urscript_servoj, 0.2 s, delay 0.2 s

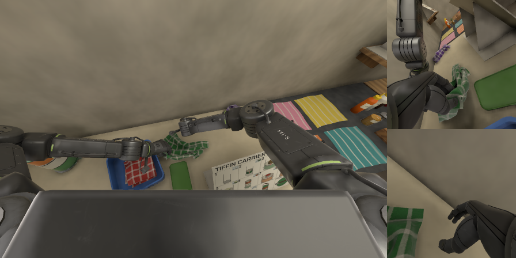R joints 66 3 -118 72 26 -53 99, 512 59 863, 1 1 -100, 99 15 1, 43, tips 13 11 104, 20 67 105, 5 67 105, -8 34 55, -18 33 50. L joints 67 60 -120 126 15 -30 48, 330 138 927, 0 0 -100, -56 83 0, 0, tips 13 -36 102, 19 -48 104, 5 -47 104, -8 -36 47, -18 -35 43. Torso joints 886. Base. Head 0 60. Camera 121 2 1539, 50 0 -87, 0 -100 0
servoj([1.1470, 0.0553, -2.0526, 1.2525, 0.4569, -0.9211, 1.7289]) # right
rq_move(118) # right
set_thumb([0.013, 0.011, 0.104]) # right
set_index([0.020, 0.067, 0.105]) # right
set_middle([0.005, 0.067, 0.105]) # right
set_ring([-0.008, 0.034, 0.055]) # right
set_little([-0.018, 0.033, 0.050]) # right
servoj([1.1717, 1.0439, -2.0907, 2.2030, 0.2674, -0.5250, 0.8430]) # left
rq_move(255) # left
set_thumb([0.013, -0.036, 0.102]) # left
set_index([0.019, -0.048, 0.104]) # left
set_middle([0.005, -0.047, 0.104]) # left
set_ring([-0.008, -0.036, 0.047]) # left
set_little([-0.018, -0.035, 0.043]) # left
set_torso([0.886])
set_base([0.000, 0.000, 0.0000])
set_head([0.0000, 1.0459])

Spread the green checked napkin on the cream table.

servoj([1.1467, 0.0353, -2.0595, 1.2279, 0.4641, -0.8735, 1.6771]) # right
rq_move(124) # right
set_thumb([0.013, 0.012, 0.104]) # right
set_index([0.020, 0.066, 0.105]) # right
set_middle([0.005, 0.066, 0.105]) # right
set_thumb([0.015, -0.047, 0.098]) # left
set_index([0.018, -0.042, 0.102]) # left
set_middle([0.004, -0.042, 0.102]) # left
set_ring([-0.008, -0.035, 0.048]) # left
set_base([0.000, 0.000, -0.0001])
set_head([0.0022, 1.0456])
